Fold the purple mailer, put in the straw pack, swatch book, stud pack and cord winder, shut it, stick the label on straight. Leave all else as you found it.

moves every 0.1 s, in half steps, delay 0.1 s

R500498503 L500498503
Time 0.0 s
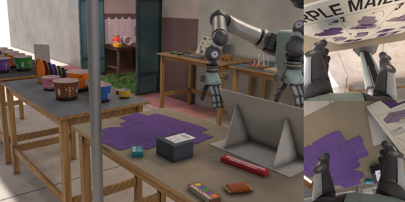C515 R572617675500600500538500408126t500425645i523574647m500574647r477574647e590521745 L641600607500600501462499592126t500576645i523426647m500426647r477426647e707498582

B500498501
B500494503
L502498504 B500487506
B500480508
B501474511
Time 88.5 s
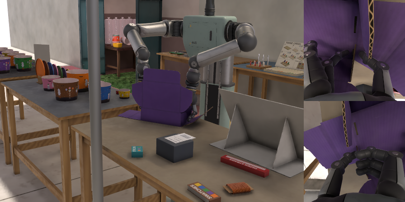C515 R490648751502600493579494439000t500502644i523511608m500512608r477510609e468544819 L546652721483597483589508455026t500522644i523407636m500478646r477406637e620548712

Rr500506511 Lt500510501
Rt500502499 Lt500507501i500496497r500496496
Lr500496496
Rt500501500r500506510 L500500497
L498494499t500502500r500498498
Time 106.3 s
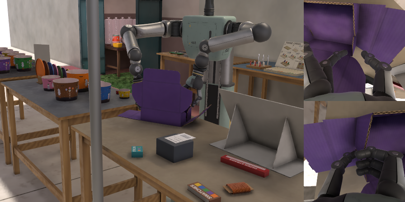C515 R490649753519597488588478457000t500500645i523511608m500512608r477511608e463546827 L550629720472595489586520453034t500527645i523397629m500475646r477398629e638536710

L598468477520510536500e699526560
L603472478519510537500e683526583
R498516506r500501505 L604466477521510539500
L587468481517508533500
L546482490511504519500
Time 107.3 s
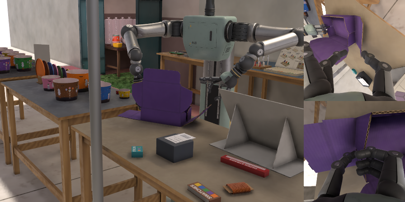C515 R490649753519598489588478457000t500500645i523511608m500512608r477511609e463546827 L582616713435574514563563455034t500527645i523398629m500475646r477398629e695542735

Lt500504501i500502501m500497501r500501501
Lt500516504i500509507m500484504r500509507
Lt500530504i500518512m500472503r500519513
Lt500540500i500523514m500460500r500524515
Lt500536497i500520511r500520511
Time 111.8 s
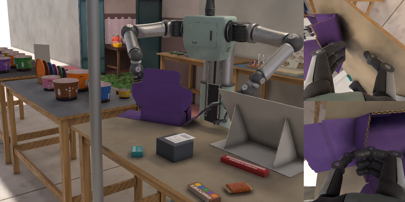C515 R490649753519598489588478457000t500500645i523511608m500512608r477511608e464546827 L579645709427566519554572456047t500533645i523469646m500468646r477468646e685549726

L445458526496500502500
Ri500500501 L440464529496500502500
L434472533495500504500
L430482535495500504500
L428490535493500502500e452504473
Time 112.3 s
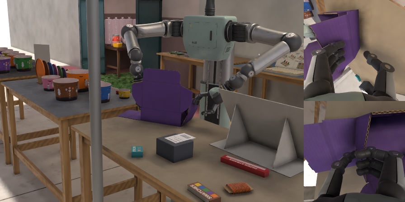C515 R490649753519598489588478457000t500500645i523511608m500512608r477511608e463546827 L563634716425564517552572454047t500533645i523469646m500468646r477468646e681549724

L432498533490498500500e448502473
L446506531487496497500
L466508544483494487500i500498501
L487508553480490477500
L490508543477486475500i500496501
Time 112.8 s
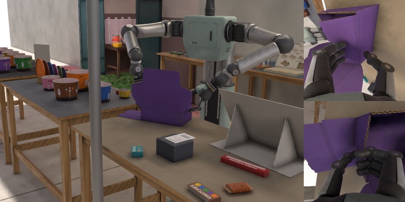C515 R490649753519598489588478457000t500500645i523511608m500512608r477511608e463546827 L548634725427568508555565448047t500533645i523471646m500468646r477468646e668550717

L486512525476486472500i500497501
Rr500500504 L484512511475486470500i500497501
L485512506475486470500i500498501e381480477
L486514505478484473500e372476482
L488516503479484471500i500501500e362482492
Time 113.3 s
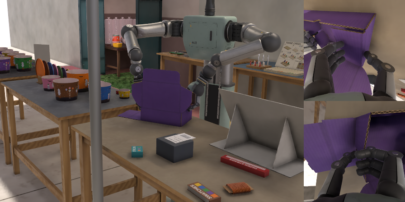C515 R490649753519598489588478457000t500500645i523511608m500512608r477511608e463546827 L546637731444582486573540445048t500534645i523466647m500468646r477468646e647547711

L489516501482484471500i500501500e361488507
L490514500484486475500t500495499i500504499m500502500r500502500e378492514
L493510500488490486500t500493499r500503500
L497506500495496494500t500492499m500503500
Lt500491499
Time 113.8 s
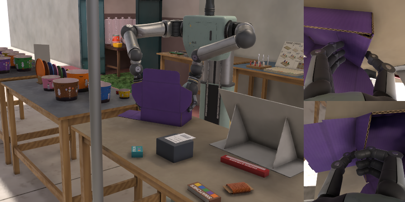C515 R490649753519598489588478457000t500500645i523511608m500512608r477511608e464546827 L544640731467588466586513451049t500536645i523466647m500469646r477469646e618544712

Lt500490499i500503500m500502500r500502500
Rr500500504 Li500504500
Lt500490498i500505499m500502499r500502499
L498508499500498497500t500490498i500506499r500502499
L502518494498496493500t500489498m500502499
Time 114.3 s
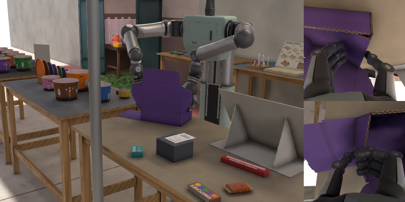C515 R490649753519598489588478457000t500500645i523511608m500512608r477511608e463546827 L545640730469588465587511452044t500534645i523467647m500472646r477472646e617544712

L505524494496494489500t500487498i500507500m500503500r500503500
L504526495497494488500t500488498i500508499m500504500r500504500
L501526496498494486500t500488498i500508499m500505500r500505500
L501526496498494486500t500488497i500508499m500506499r500506499
Ri500499500 L501526498499494484500t500487497i500507499m500506499r500506499e459508514
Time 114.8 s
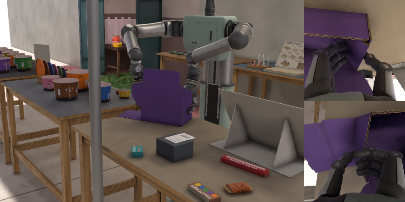C515 R490649753519598489588478457000t500500645i523511608m500512608r477511608e463546827 L546645729479590461589502455031t500526643i523474646m500476645r477477646e609546714

Ri500499500 L500526500501494486500t500487496i500506499m500506499r500506499e459504517
Ri500500501 L500524500500494487500t500486496i500505499r500505499e462500514
Ri500501500 L502522501500494490500t500486496i500505500m500504499r500505499e465498516
L502522501502496491500t500486496i500505500m500504499r500504499e473504515
L500522500503498492500t500486496i500506500m500505499r500504499e484506508
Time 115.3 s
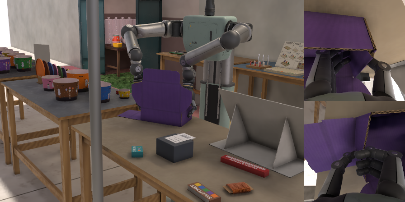C515 R490649753519598489588478457000t500500645i523511608m500512608r477511608e463546827 L547650728491591459591491460019t500520642i523480644m500483644r477485644e600545718

Rr500500505 L502522501503498492500t500485495m500505499
L502518501t500484495i500507499m500505500r500504500
Ri500500501 L502518501t500483494m500505499r500504499
Rr500500505 Li500506498m500505499r500504499
L503516502t500483493i500506498m500505499r500504499
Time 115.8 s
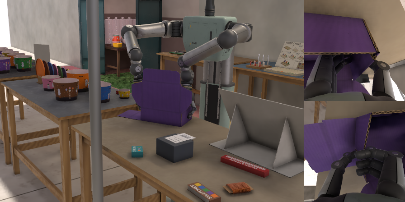C515 R490649753519598489588478457000t500500645i523511608m500512608r477510608e463546827 L547651727496591460591487461013t500517642i523484644m500486644r477488644e597545719

L504514501t500482493
Lt500481492i500507498m500506499r500506499
hold
Ri500500501 Lt500480492i500508498m500508498r500507498
Rr500501505 L503514502
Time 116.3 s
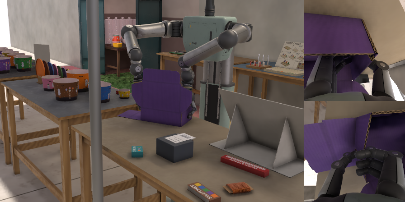C515 R490649753519598489588478457000t500500645i523511608m500512608r477510608e463546827 L548652727496591460591487461011t500516642i523485644m500487644r477488644e598545719

Lt500479490i500509497r500508497
L503514502m500509497
L504512501503500502500
L504512501505502506500t500478490i500510497r500509497
L504510501507504510500t500477488i500511496m500511496r500511496
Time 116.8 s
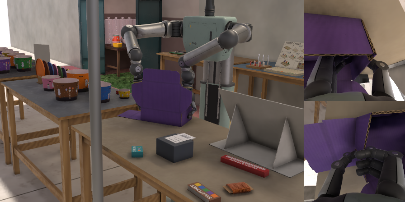C515 R490649753519598489588478457000t500500645i523511608m500512608r477510608e463546827 L548652727494591460591488461009t500514641i523486644m500487644r477488644e599545718

L504508501506504512500e545514484
L503508502504504508500t500477488i500512495m500512495r500512495e535516487
Rr500501506 L503506502502502504500e519512495
hold
Rr500502505
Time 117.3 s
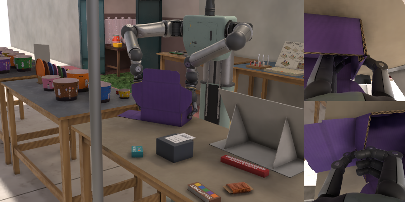C515 R490649753519598489588478457000t500500645i523511608m500512608r477510608e463546827 L548652727486592463590497457008t500512641i523486645m500487644r477487644e607547715

hold
L502506504502500501500
Rr500501505 L502506504501502506500
L503504502503504510500
L505502504505504514500t500479490i500513495m500513495r500514495
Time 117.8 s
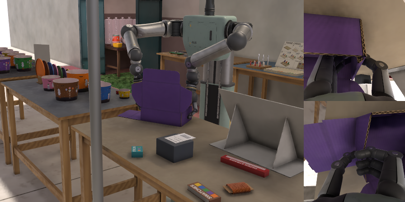C515 R490649753519598489588478457000t500500645i523511608m500512608r477512609e463546827 L548652727483591463590499456007t500512641i523486645m500487644r477487645e609547714

Rr500500504 L503500502503504512500
hold
Lt500481490i500514494m500515494r500515493
Rr500500504
hold
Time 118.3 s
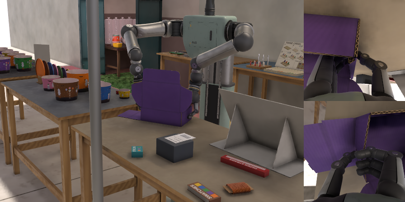C515 R490649753519598489588478457000t500500645i523511608m500512608r477511609e463546827 L549652727475590465588506454006t500511641i523485645m500486645r477487646e616547712

Lt500484492i500512495m500513495r500513494
L498504503499496492500t500493497i500505498m500505498r500506498
Rr500500504 L493506502496492482500t500501500i500499500m500499500r500499500
L493510502497490475500
L492512501495488474500i500499500m500499500r500499500e413494531
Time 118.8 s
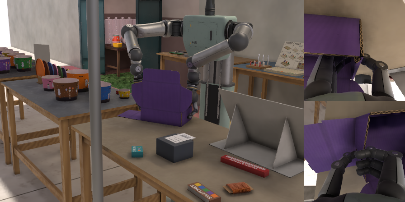C515 R490649753519598489588478457000t500500645i523511608m500512608r477511609e463546827 L548652727484591463590498457010t500514641i523484645m500485645r477486646e610547714

Rr500500504 L493510502496492482500t500498499e431486528
L493504502t500497499e462486516
L496504502
L496504502t500494498
Rr500500504 Lt500493498
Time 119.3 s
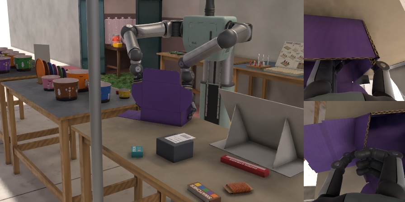C515 R490649753519598489588478457000t500500645i523511608m500512608r477511608e463546827 L548653728495592460591488461014t500517642i523484645m500485645r477485646e597545719

Ri500501501 Lt500492498
Lt500491497
Lt500490497
Lt500502502i500496502m500498501r500499501
Lt500505503m500502502r500503501
L497506500t500505502m500502501
L501506498m500504500r500505500
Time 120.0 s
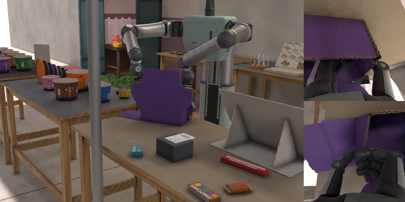C515 R490649753519598489588478457000t500500645i523512608m500512608r477511608e463546827 L547653728495592460591488461018t500520644i523484645m500484647r477486647e596545719

L505504496m500506500r500505500
Ri500499500 L508504496t500501500r500501500
L508504496t500497499i500498501m500502499r500502499
L509504495502500501500t500484494i500505499m500507496r500509496
L511502496502502507500t500473488i500511496m500514493r500515493
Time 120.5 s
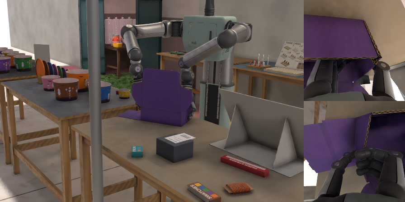C515 R490649753519598488588478457000t500500645i523511608m500512608r477511608e463546827 L547653728495592461591488461016t500522645i523484645m500487648r477488647e597545719

Rr500500504 L511500496504504511500t500471485i500515495m500517492r500518492
L507496498503504512500t500476487i500511496r500518491
L503496500501502508500t500477488i500512496m500518492r500520491
Rr500501504 L503498500499502504500r500521490
hold
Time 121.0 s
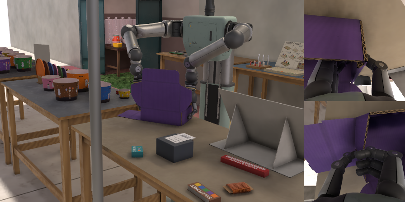C515 R490649753519598489588478457000t500500645i523511608m500512608r477510608e463546827 L548653727486592464590497457004t500512641i523490644m500490646r477491646e605544715

Ri500501501
hold
R504510505 L503500500499500502500t500479489i500510496r500520490
R504494505r500501505 L503498500494502508500t500481491i500509497m500515493r500519491
R504466505503500500500 L504498501491502515500t500482492r500518491
R508420503492500494500r500501503 L505496504489504517500t500485494i500506498m500513494r500516492
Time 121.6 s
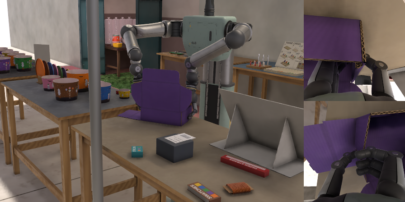C515 R490649753519598490588478457000t500500645i523511609m500512608r477511610e463546827 L548653727483591463590499456004t500513642i523490644m500491646r477491647e607545715

R517390501483502487500r500500498 L506496505489504514500t500490497i500504499m500510496r500513494
R535398497470504480500r500500496e469480577 Lt500488495i500505498m500511495r500514493
R557430486460506474500i500500499e471508581 Lt500487495i500506498
R575476462453506469500r500500498e482546559 L499500502499500502500t500487495r500514494
R585512439453506466500 Lt500493498i500504499m500509496r500511495
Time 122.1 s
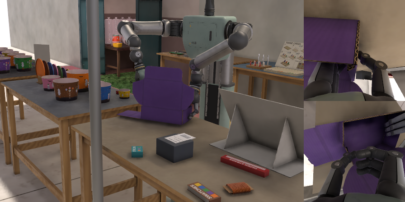C515 R495628752529592473583462460000t500500645i523511609m500512608r477511610e456540844 L549652727474587458589504454004t500513642i523490644m500491646r477492646e610546714

R588524422456506469500 Lt500492498
R588518412461504475500 Lt500491497r500512494
R592512410477502487500e530554432 Lt500489496i500505498m500510496r500513494
R594510414491502495500e539532406 Lt500491497i500504499m500509497r500511495
R604516421e548528401 Lr500512495
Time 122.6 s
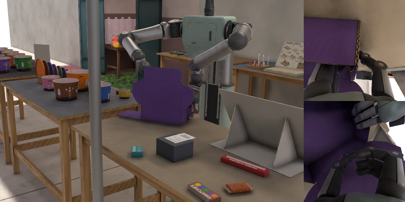C515 R518629733548566442568430477000t500500645i523511608m500512608r477511608e459558840 L548652728474587458589505454005t500514643i523490645m500491646r477492647e610546714

R600524436e551528411
R576522457e542524436 Lt500496499i500501499m500506497r500508496
R542520482e526520467 Lt500497500i500501500m500505498
R520516493e516516482 Lt500498500r500507497
R510512497e510510490 Li500501500m500504498r500506497
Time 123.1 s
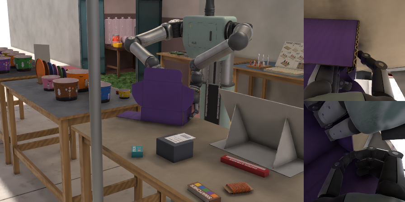C515 R541633716548564441567429478000t500500645i523511608m500512608r477511608e470564822 L549652727473587458589505454005t500515644i523489645m500491647r477493647e610546714

R504508501e506508495
Lt500497499m500503498r500505498
Lt500498499i500500499
Lr500504498
Lm500503499
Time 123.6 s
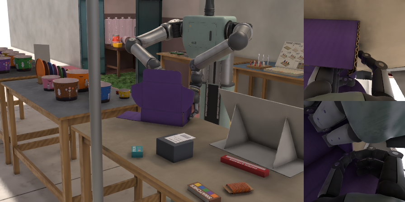C515 R543636715548564440567429478000t500500645i523511608m500512608r477511608e471565821 L549652727473587458589505454007t500517644i523489645m500491646r477493647e610546714

Lt500495499i500501500r500505498
L503498502t500493498i500502500m500504499r500506498
Lt500492497i500503499m500505498r500506497
Lt500493498r500507497
Lt500494498i500503499
Lt500495499i500502500
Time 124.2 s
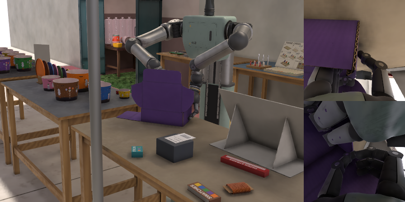C515 R543636715548564440567429478000t500500645i523511608m500512608r477511608e471565821 L549652727473587458589505454006t500516644i523489645m500491646r477493647e610546714

Lt500496499m500504499r500506498
R504506501500494500500 Li500501500
R508518499500486500500 Lt500496499m500503499r500505498
R509526502500486500500 Lt500497499
R504528505 Lm500502499r500503499
R501530508 Lt500497499i500501500r500501500
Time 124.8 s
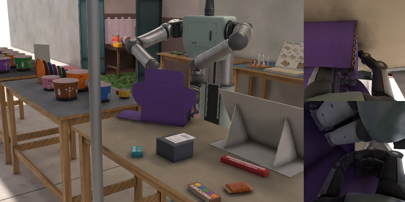C515 R544638715553563443568429483000t500505642i523511608m500512608r477511608e472566819 L549652728473587458589505454007t500517645i523489646m500492647r477495646e610546714

R501528508t500493504 L499496502m500501500
R501524508t500488506 Lt500497499
Rt500486507
R504518508t500484508 Lt500497499i500500499m500500499
Rt500483509 Lt500498499m500499500
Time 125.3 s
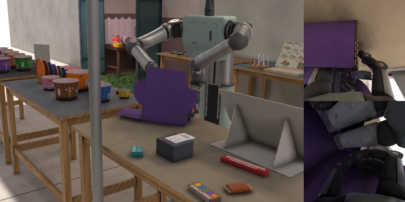C515 R543641715553563443568428484000t500512637i523511608m500512608r477511608e473568820 L549652728473587458589505454008t500518645i523488646m500492647r477495647e611546714

Li500499500r500500499
Rt500484508 Lt500495498i500501500m500502499r500501499
Rt500488506 Lt500492497i500503499m500504498r500502499
Rt500490505 Lt500490497i500505499m500505498r500504499
Rt500503500 Lt500490496i500506498m500505498r500504498
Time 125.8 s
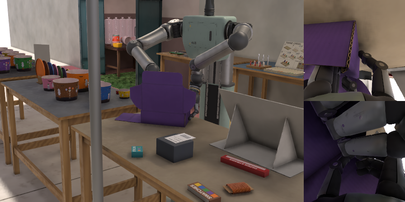C515 R543643716553564444568429483002t500493648i523511608m500512608r477511608e473569819 L549652727473587458589505454008t500518645i523487646m500491646r477495646e610546714

Rt500509496 Lt500494498i500503499m500504499r500503499
Rt500510496 Lt500496499m500503499
R499498502t500506498 Lt500497499m500502499r500502499
Rt500506497 Lt500497499i500501499r500501499
Rt500506497 Lt500497499m500501500
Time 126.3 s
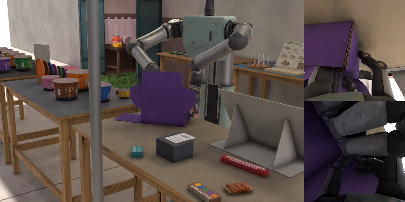C515 R543643716553564444568429483000t500496647i523511608m500512608r477511608e473569820 L549652727473587457589505454006t500516645i523489646m500492646r477496646e610546714

Rt500506497 Lt500498499i500501500r500500501
Lt500497499r500501500
R503492502t500504498 Lt500495498i500503499m500502499
R507472500 L500498503t500494498
R508456499 Lr500502499
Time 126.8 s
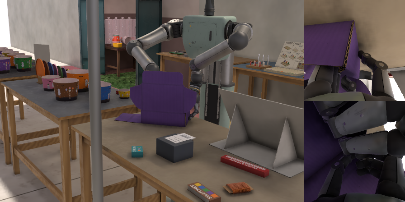C515 R543643716553564444568429483000t500500645i523511608m500512608r477511608e473568820 L549652727473586457589505454007t500517645i523488646m500492647r477495646e610546714

R506456499
R504466501 Li500504498
Rt500501500 Lt500494498i500505498
R500496503t500498501
hold
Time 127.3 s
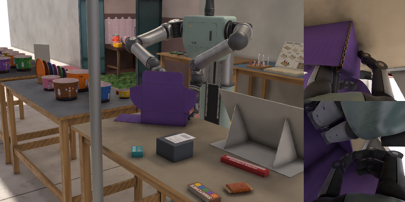C515 R544634715553564444568429483000t500502644i523511608m500512608r477511608e471565820 L549652728473586458589505454006t500516644i523488646m500492646r477496646e610546714

Lt500495498
L502498501498498499500t500492497i500506498m500504499r500503499
L502500501498486499500t500482492i500511495m500509496r500509496
L500502503500472497500t500472485i500517492m500515493r500514492e453510519
L498502503498466496500t500471483i500517492m500516492r500516491
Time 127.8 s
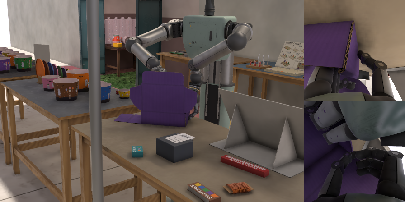C515 R544634715553564444568429483000t500501645i523511608m500512608r477511608e471565820 L549652727477587456592504461004t500515644i523490645m500493646r477496646e608547714

L498502503498470496500t500474486i500513494m500513494r500516492
L500502503498480496500t500472484i500514494m500515494r500518491e461502518
hold
L502500501500500500500
L504498501502504504500
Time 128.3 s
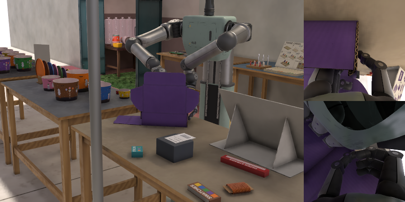C515 R544634716553564444568429483000t500501645i523511608m500512608r477511608e471565820 L549652727488586451598501478003t500514644i523492644m500494646r477496646e597548719

L504498501502504507500
L504496501501504508500
hold
hold
R502498501500498500500 Lt500477488i500511495m500511494r500515492
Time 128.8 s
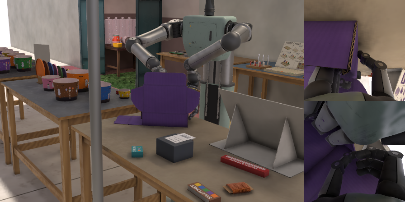C515 R544634715553564444568429483000t500501645i523511608m500512608r477511608e471565820 L549652727482586453597506475003t500514644i523491645m500494646r477496646e602547717

R505504496500482500500 L499500502505498494500t500489495i500505498m500505498r500507497e494492501
R510508493500470500500 L499500502509496489500t500500499i500501500m500501500r500500501
R509504495500476500500 L500500500501498496500t500499500i500501500m500501500r500499500
L502498501494500505500t500499500i500501500r500500499
Lm500501500r500501500
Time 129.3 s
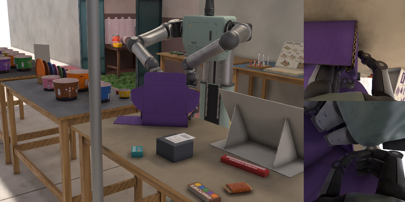C515 R546636714561564453570429494000t500501645i523511608m500512608r477511608e474563815 L549652727486588454597503476006t500517644i523490645m500493647r477494646e600546718

L502498504498502503500i500501499
Lt500497499
Lt500496499m500502499r500502499
Li500502499
Lt500495499
R502500501 Lt500495498m500502499r500502498
Li500503499
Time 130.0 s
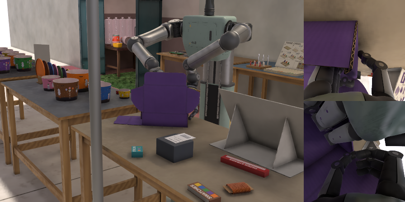C515 R546636714561564453570429494000t500501645i523511608m500512608r477511608e474563815 L549652727483586452597505475006t500517645i523490645m500492647r477495647e600546718

R503500502 Lt500495498m500503499
Lt500495498r500503499
L502498501
Lt500494498i500504499r500504499
R504504501500494500500 Lm500503499
R510516497500480500500 Li500504498m500504498
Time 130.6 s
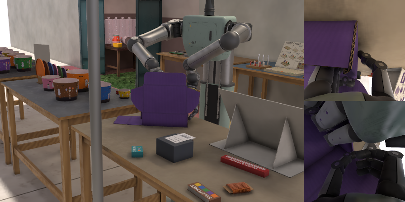C515 R546636714561564453570429494000t500501645i523511608m500512608r477511608e475563815 L549652727483586452597505476005t500516644i523490645m500492647r477494646e600546717

R510524497500478500500
R504528501 Lt500493497
R500528503
R498526506t500493504 Lt500492497
R500522507t500489506
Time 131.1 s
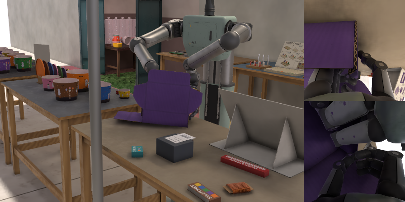C515 R547640713566563460570429503000t500510638i523511608m500512608r477511608e478564811 L549652727483586452597505476005t500516644i523490645m500493646r477496646e600547717

Rt500487508
R504514505t500485509 Lt500491497i500505499
R504514505t500483510 Lt500490496i500505498
Rt500482511
Rt500480512 Li500505498
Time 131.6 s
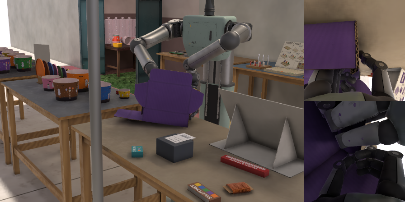C515 R547641714566563460570428503000t500512637i523511608m500512608r477511608e479565811 L549652727484586453597505476005t500517645i523490645m500493646r477496646e601547717

R504514505t500478512 Lt500489496r500501499
Rt500476513 Lt500489495
Rt500474513 Lt500488495
R502516504t500472513
R502520504t500470513 Lt500487495i500506498
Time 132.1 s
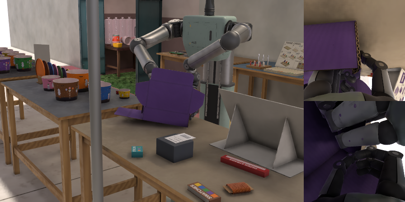C515 R547641714567563460569428503000t500510639i523511608m500512608r477511608e479565811 L550652727484586453597505476005t500517645i523490645m500493646r477497645e601547717

R505520504t500475511
Rt500487504 Lt500488495r500501500
Rt500505499 Lt500488495
Rt500515495 Lm500505499
Rt500512495 Li500507497r500503499
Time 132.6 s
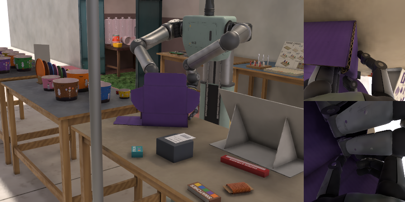C515 R547644714566564461570429502012t500483652i523511608m500512608r477511608e479566811 L549652727483586452597505476004t500515644i523490645m500492647r477494646e600546717

Rt500511495
Rt500510495 Lm500505498r500503499
R504490501t500509496 Li500508497r500503499
R509466502t500510495e495478496 Lm500506498
R510448503t500510495 L499498502500500500500i500509496m500506497r500503499
